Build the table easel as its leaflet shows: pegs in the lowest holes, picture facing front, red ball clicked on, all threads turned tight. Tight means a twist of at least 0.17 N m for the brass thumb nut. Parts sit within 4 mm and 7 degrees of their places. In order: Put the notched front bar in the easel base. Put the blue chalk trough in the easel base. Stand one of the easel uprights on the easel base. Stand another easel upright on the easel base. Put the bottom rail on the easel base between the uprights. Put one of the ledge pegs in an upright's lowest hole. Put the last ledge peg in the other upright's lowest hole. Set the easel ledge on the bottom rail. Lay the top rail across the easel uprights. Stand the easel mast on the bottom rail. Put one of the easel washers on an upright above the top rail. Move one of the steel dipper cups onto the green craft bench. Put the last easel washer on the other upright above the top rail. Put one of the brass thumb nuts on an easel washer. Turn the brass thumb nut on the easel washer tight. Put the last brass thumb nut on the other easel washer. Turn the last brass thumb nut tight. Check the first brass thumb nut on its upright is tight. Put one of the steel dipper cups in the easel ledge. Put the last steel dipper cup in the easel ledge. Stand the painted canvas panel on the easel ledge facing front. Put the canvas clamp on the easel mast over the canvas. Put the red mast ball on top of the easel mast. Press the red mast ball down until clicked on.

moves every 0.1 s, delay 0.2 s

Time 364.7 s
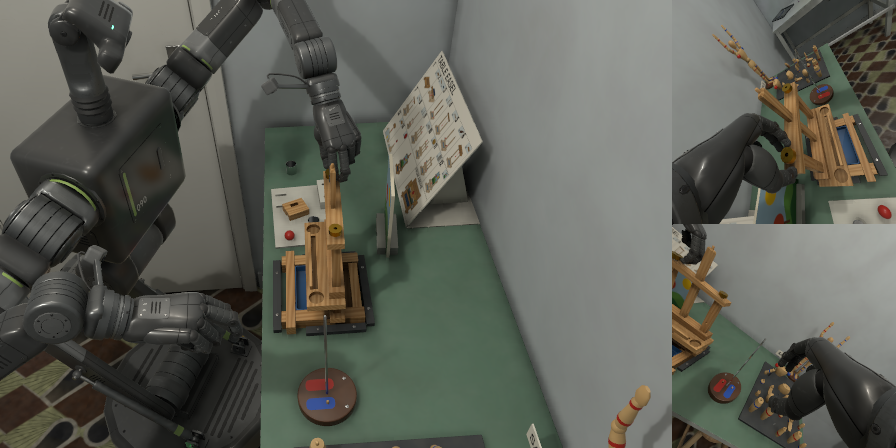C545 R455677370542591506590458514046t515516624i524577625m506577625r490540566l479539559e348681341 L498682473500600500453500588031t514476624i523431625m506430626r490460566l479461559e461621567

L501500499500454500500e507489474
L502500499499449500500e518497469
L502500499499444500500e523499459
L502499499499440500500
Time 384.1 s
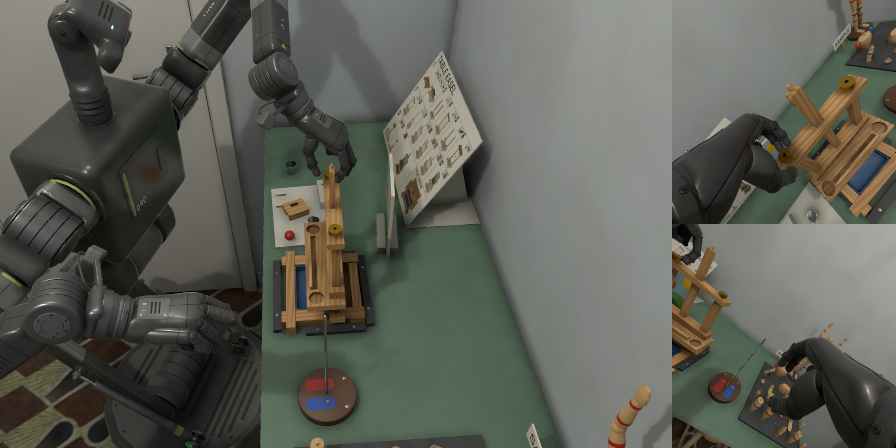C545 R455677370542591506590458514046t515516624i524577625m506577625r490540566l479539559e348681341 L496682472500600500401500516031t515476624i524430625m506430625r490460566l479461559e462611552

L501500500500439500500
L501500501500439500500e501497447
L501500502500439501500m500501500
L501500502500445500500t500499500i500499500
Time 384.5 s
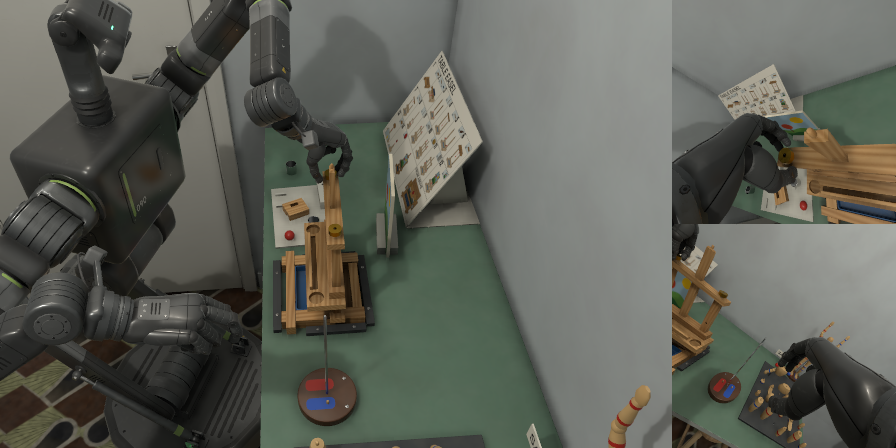C545 R455677370542591506590458514046t515516624i524577625m506577625r490540566l479539559e348681341 L497682472501600500421501438031t515476624i524430625m506430625r490460566l479461559e465607530

L501500501500456500500t501495499i500501500m500503499r500500499
L501500501500473500500t500498500i500502500m500502500r500500501e502504485
L500499501499488500500t500498500i500501500m500501500r500499500
Lt500502501i500499501r500500501
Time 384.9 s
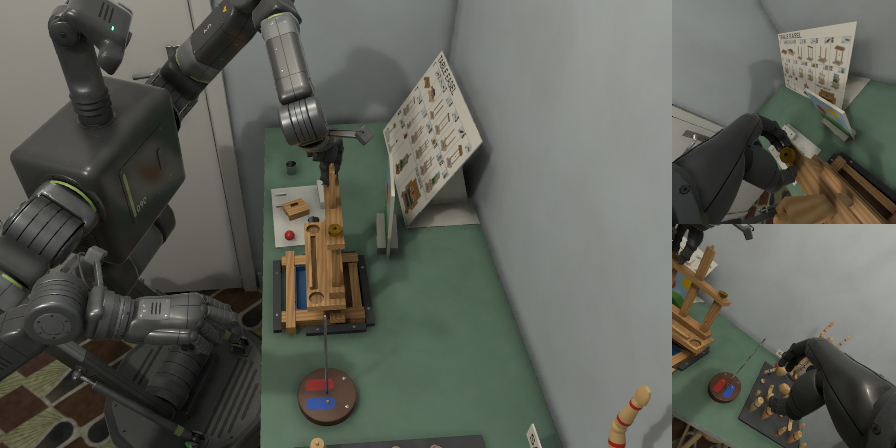C545 R455677370542591506590458514046t515516624i524577625m506577625r490540566l479539559e348681341 L497682472501600500483501402029t515475624i524430625m506432625r490460566l479461559e467609515

Lt500500501i500499500m500501500
L500500501500500500500t500495499i500503499m500503499r500500499l500500499
L501500501t500497500i500504500m500503500r500500499l500500501
Lt500495500i500507501m500504501
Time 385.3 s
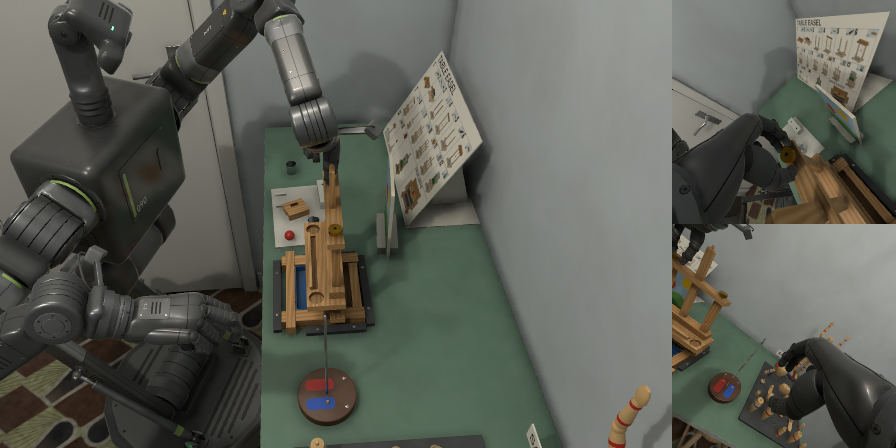C545 R455677370542591506590458514046t515516624i524577625m506577625r490540566l479539559e348681341 L497682472501600500493500400028t515474625i524430625m506433625r490460566l479460559e467609514

Li500503501m500504501r500500501
Lt500498500i500501500m500502500
Lt500496498i499503498m500502498r500500499l500500499
Lt501490497i499506498m500504498r500500497l500500497
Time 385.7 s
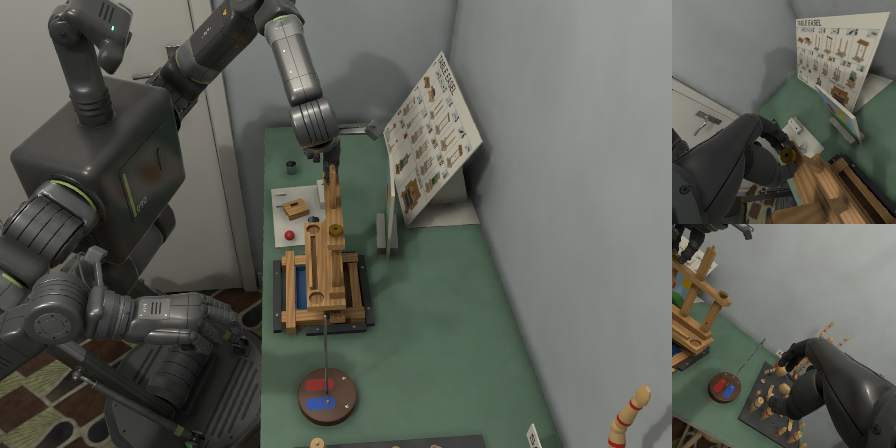C545 R455677370542591506590458514046t515516624i524577625m506577625r490540566l479539559e348681341 L497682472501600500494500400019t515470625i524435626m506437626r490460566l479461560e467609514

L500500501500501500500t501491497l501500497
L500499501500511500500r500500497
L501499502500526500500r500500497l501499498
L501499502500542500500l501500498
L501499503500554500500r500500497l500500498e495493534
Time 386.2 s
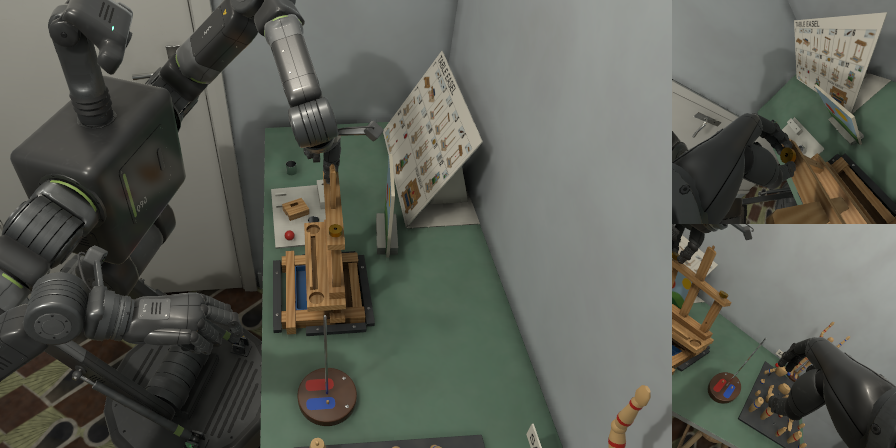C545 R455677370542591506590458514046t515516624i524577625m506577625r490540566l479539559e348681341 L497682472501600500489500401017t515468624i524435625m506437625r490460563l479460557e467609514

L500499502500559500500
L499499502500560500500t500491497i499506498m500504498r500499497l500500498
L500499502500560500500t500489497i499507498m500505498l500499498e499509556
L500499501501560500500r500499498l500499498
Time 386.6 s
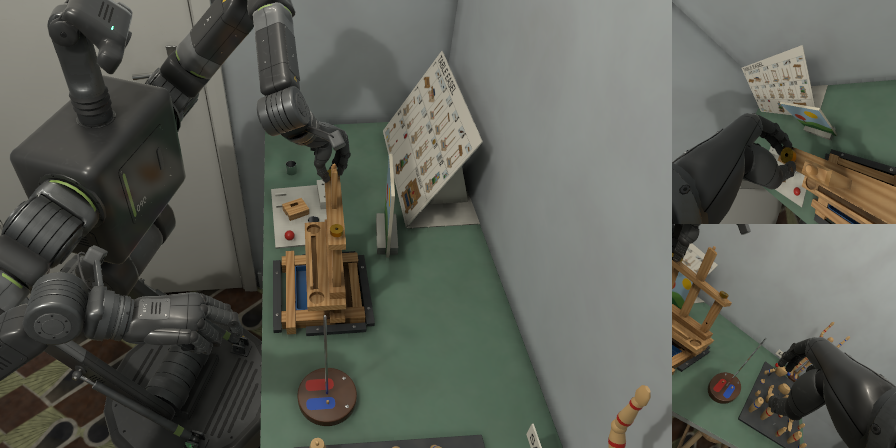C545 R455677370542591506589458514046t515516624i524577625m506577625r490540566l479539559e348680341 L498682472500600500430500428017t516468624i524435625m506437625r490460560l479460555e465607527

L499499501501560500500l500499498
L499500501500561500500r500499499e501534562
L500500502500558500500t500488497l500499499
L501499502500555500500
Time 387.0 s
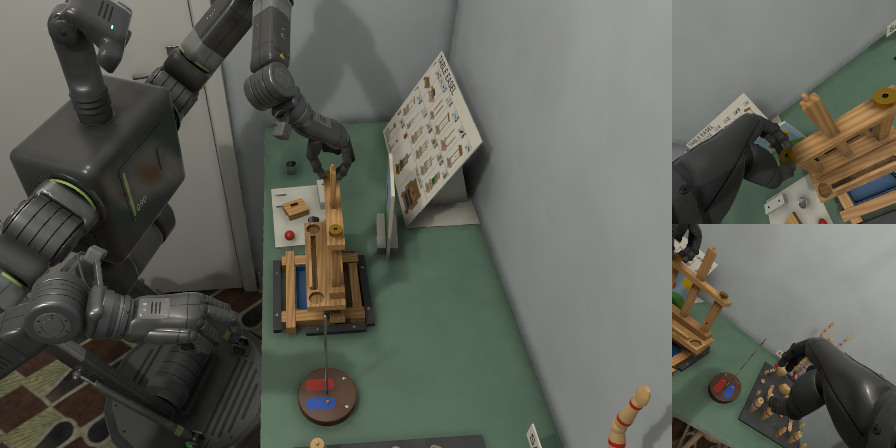C545 R455677370542591506589458514046t515516624i524577625m506577625r490540566l479539559e348680341 L497682473500600501400500502017t515468624i523436625m506438625r490459557l478459552e466613550

L501500501500552500500r499499499
L501500501500550500500
L501499501500550500500e514545515
L501499501500551500500e522552504
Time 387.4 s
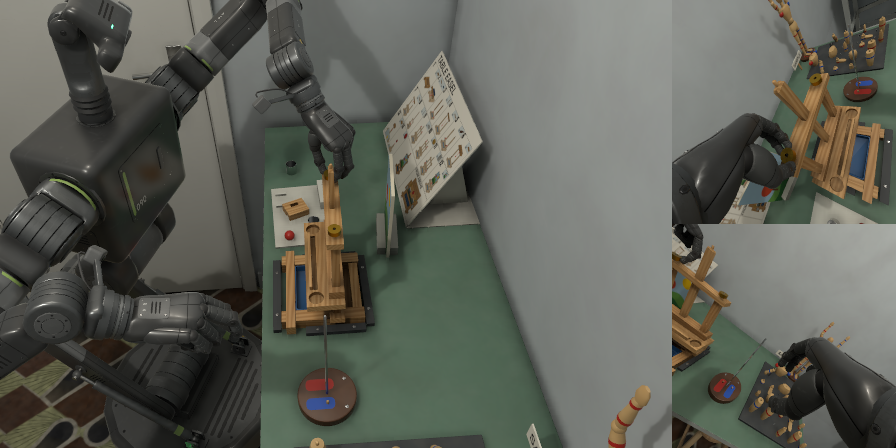C545 R455677370542591506590458514046t515516624i524577625m506577625r490540566l479539559e348680341 L497682473500600500428500569016t515468624i523436625m506438625r490458556l478458551e466628568

L501500502500553500500e525551494
L501500502500552500500
L500500501500548500500
L500499501500535500500
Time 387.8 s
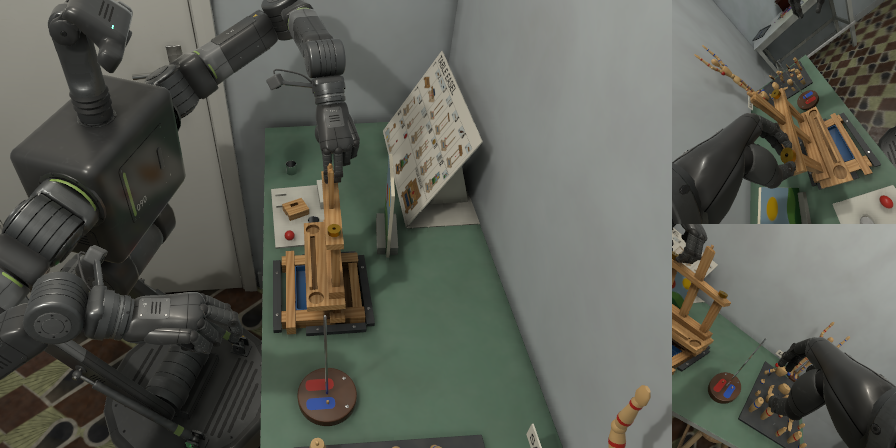C545 R455677370542591506590458514046t515516624i524577625m506577625r490540566l479539559e348681341 L497682473500600500487500599016t515468624i524435625m506438625r490458556l478458551e473646570

hold
L500499502500505499500
hold
hold
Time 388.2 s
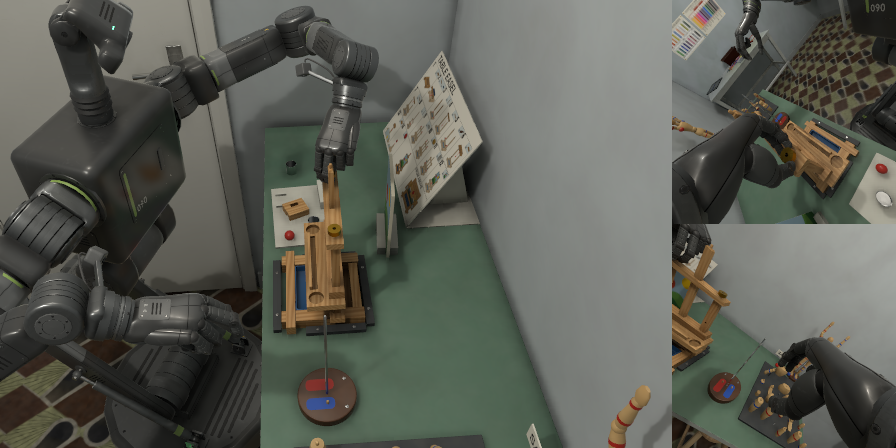C545 R455677370542591506590458514046t515516624i524577625m506577625r490540566l479539559e348681341 L498682473500600500534500594016t515468624i524435625m506437625r490458556l478458551e479651564

L500499502500500500500t500492498i500506499m500504499
Lt500498500i500502500m500501500
Lt500501500i500499500m500499500
L499500501t500501500
Lt500502499i500498499m500498499
L500500501t500503500i500498500m500498500
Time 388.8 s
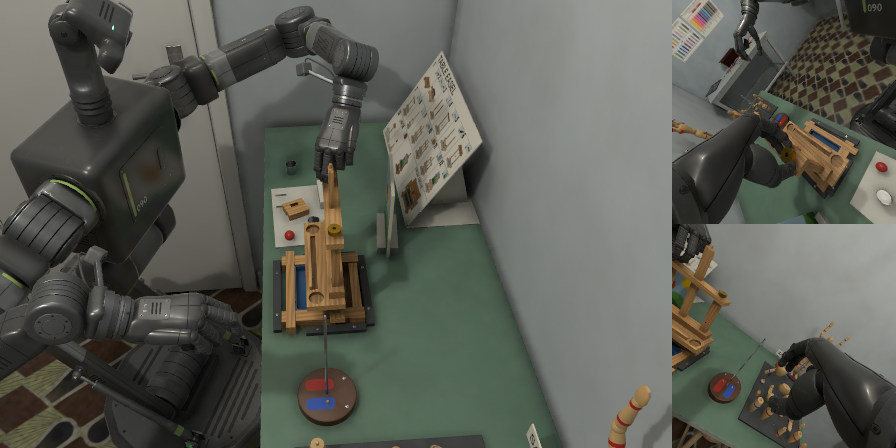C545 R455677370542591506590458514046t515516624i524577625m506577625r490540566l479539559e348681341 L498682473501600500535500594019t515469624i524433626m506436626r490458556l478458551e479651564

Lt500506500i500495500m500495500r500501502l500501501
Li500497500m500495500r500501504l501502503
Lt500504500i500499500m500497500l501502506
Li500501500r500501506l500500504
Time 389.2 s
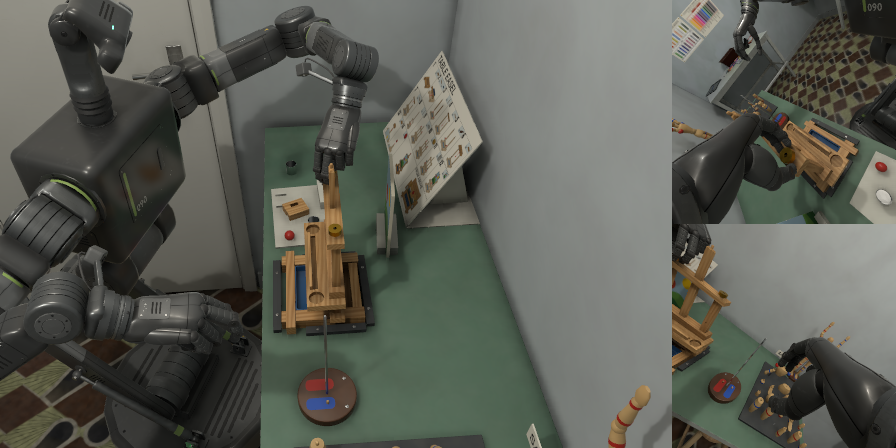C545 R455677370542591506590458514046t515516624i524577625m506577625r490540566l479539559e348681341 L497682473501600500535500594027t515473624i524430625m506432625r490458557l478459552e479651564

L499499501t500499500i500503500m500503500r500501506l500501505
L497499501500497500500t500496500i500502500m500502500l501501503
L496499501500495500500t501488498i499505499m500505499r500499500l501500500
Lt500497500i500505500m500504500r500500501l501500501
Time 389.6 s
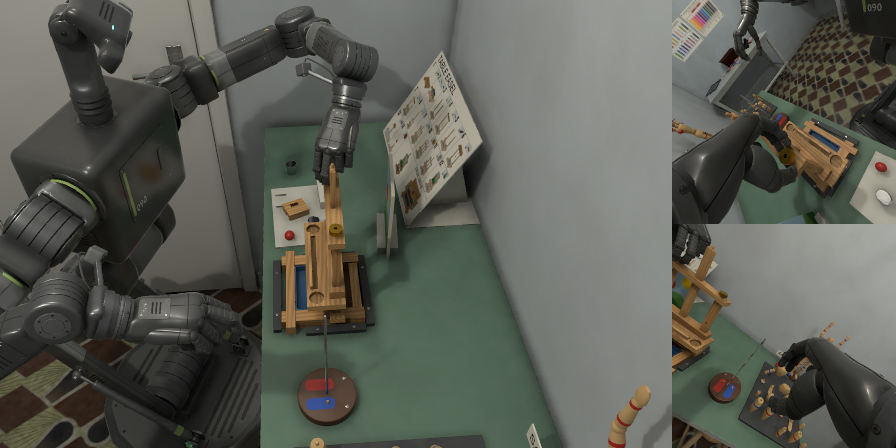C545 R455677370542591506590458514046t515516624i524577625m506577625r490540566l479539559e348681341 L497682473500600500535500594029t515475624i524431625m506432625r490460564l478461558e479651564

Lt499501500m500504500l500500501
Lt499504501i500504500m500499500
Li500505500
L500500502i500505500
